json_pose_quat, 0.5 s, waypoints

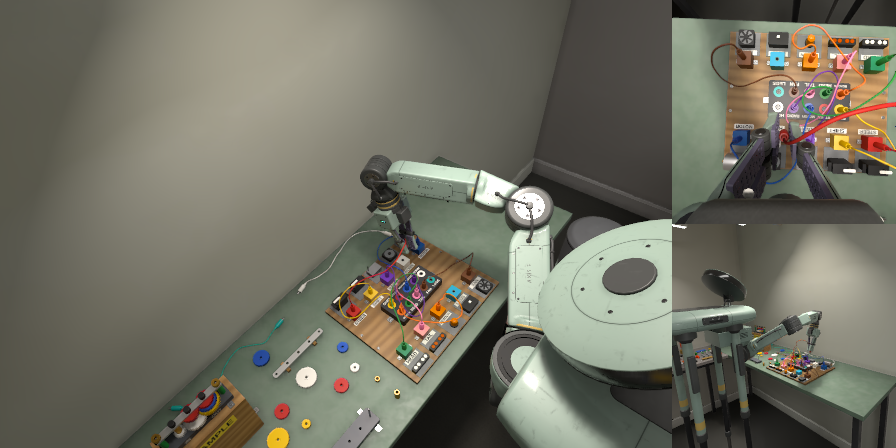R 650 -181 154, -34 -2 -94, -3 100 -1, 11. Base. Camera 157 437 1129, 53 -42 -73, -72 -68 -14
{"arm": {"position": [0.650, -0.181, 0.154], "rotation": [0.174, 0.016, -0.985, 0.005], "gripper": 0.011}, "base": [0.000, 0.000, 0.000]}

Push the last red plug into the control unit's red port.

{"arm": {"position": [0.608, -0.095, 0.119], "rotation": [0.176, 0.057, -0.983, 0.010], "gripper": 0.006}}
